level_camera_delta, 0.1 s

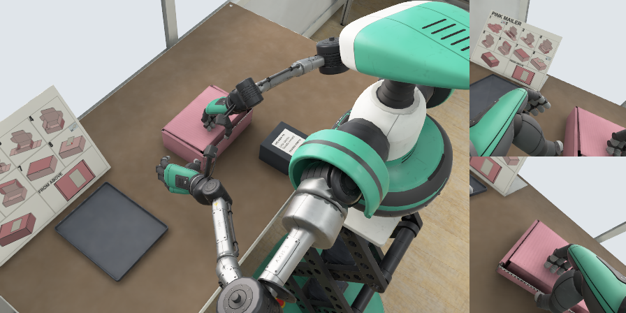R -21 1062 878, 5 100 -6, -81 8 59, 45, tips 15 16 124, 21 78 125, 4 76 125, -13 78 121, -28 80 109. L -117 1019 731, 2 58 81, 100 1 -2, 63, tips 15 -8 125, 21 -85 126, 4 -86 125, -12 -86 121, -28 -88 109. Base. Camera 1164, 2 80 59, 100 -3 0

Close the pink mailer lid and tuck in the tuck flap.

R501505499496500495499t500501500m500499500 L500500500500500500501t500500500i500500500m500500500r499500501 B500500500
